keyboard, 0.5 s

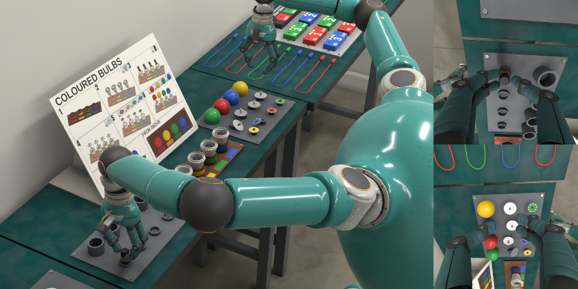R 145 1029 1893, -1 100 0, 89 1 -46, 34, tips 0 -26 145, 12 25 147, -12 25 147. L -183 1100 1173, 1 100 0, -88 1 47, 19, tips 0 18 146, 12 -18 147, -12 -17 147. Base. Camera 1143, 1 57 82, 100 -2 0

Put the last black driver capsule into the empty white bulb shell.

L> x19 thumb 0 -3 0 index 0 5 0 middle 0 3 0
